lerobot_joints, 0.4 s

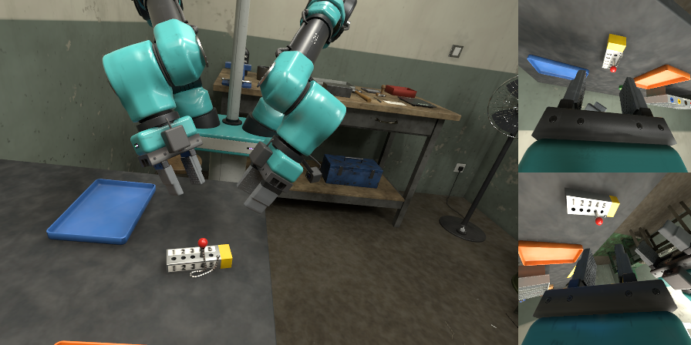R joints -16 55 64 6 47 -32, 796 -21 168, 20 46 -86, -69 69 20, 33. L joints -10 51 72 11 47 -73, 763 97 139, 14 -49 -86, 96 27 0, 56. Camera 1239 77 424, -89 5 -45, -1 99 13
{"right_j1.pos": -16.0, "right_j2.pos": 55.4, "right_j3.pos": 64.1, "right_j4.pos": 5.8, "right_j5.pos": 47.1, "right_j6.pos": -31.6, "right_grip.pos": 35, "left_j1.pos": -9.6, "left_j2.pos": 51.3, "left_j3.pos": 72.2, "left_j4.pos": 11.0, "left_j5.pos": 47.4, "left_j6.pos": -72.8, "left_grip.pos": 59}

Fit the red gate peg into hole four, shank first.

{"done": true}
